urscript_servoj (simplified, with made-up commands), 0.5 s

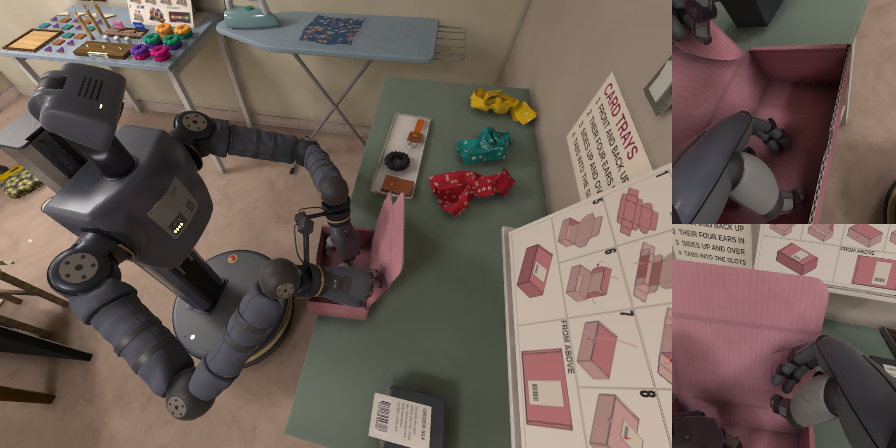R joints 65 27 -43 102 45 -78 66, 625 -48 955, 16 52 -84, 99 -7 14, 8, tips 15 35 124, 24 59 126, 6 57 125, -10 40 66, -21 39 60. L joints 64 24 -54 96 67 -88 24, 528 32 827, -28 -2 -96, -75 63 20, 51, tips 15 -15 124, 24 -79 126, 5 -84 125, -10 -40 66, -21 -39 60. Torso joints 533. Base. Camera 678 -344 1605, -19 53 -83, 96 26 -6
right: servoj([1.1259, 0.4785, -0.7583, 1.7836, 0.7905, -1.3540, 1.1571])
right: rq_move(235)
right: set_thumb([0.015, 0.035, 0.124])
right: set_index([0.024, 0.059, 0.126])
right: set_middle([0.006, 0.057, 0.125])
right: set_ring([-0.010, 0.040, 0.066])
right: set_little([-0.021, 0.039, 0.060])
left: servoj([1.1131, 0.4251, -0.9406, 1.6755, 1.1739, -1.5304, 0.4110])
left: rq_move(118)
left: set_thumb([0.015, -0.015, 0.124])
left: set_index([0.024, -0.079, 0.126])
left: set_middle([0.005, -0.084, 0.125])
left: set_ring([-0.010, -0.040, 0.066])
left: set_little([-0.021, -0.039, 0.060])
set_torso([0.533])
set_base([0.000, 0.000, 0.0000])

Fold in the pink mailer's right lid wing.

right: servoj([1.0277, 0.6199, -0.6488, 1.9071, 0.9642, -1.3020, 1.0815])
right: rq_move(214)
right: set_thumb([0.015, 0.033, 0.124])
right: set_index([0.024, 0.061, 0.126])
right: set_middle([0.007, 0.063, 0.126])
left: servoj([1.1040, 0.4189, -0.9523, 1.6524, 1.1841, -1.5371, 0.3975])
left: rq_move(105)
left: set_middle([0.007, -0.094, 0.128])
left: set_little([-0.021, -0.039, 0.059])
set_base([0.000, 0.000, -0.0001])
